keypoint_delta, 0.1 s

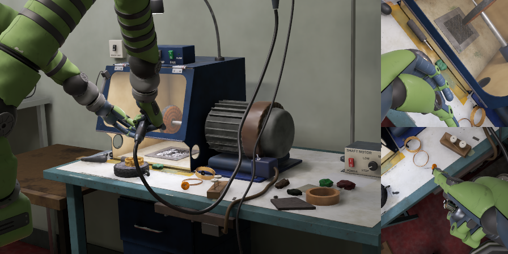R -185 357 1687, -66 61 45, 72 68 14, 0, tips 73 113 91, 22 34 57, 5 35 55. L -174 404 1945, 84 50 -21, 14 -56 -81, 28, tips 15 -20 147, 23 -63 144, 6 -63 144. Camera 565, -1 20 98, 100 4 0

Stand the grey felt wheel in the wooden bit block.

R540481452502500502502500503t501499500i500508499m500502499 L510497511477525478485519493t500501500i500500500m500499500
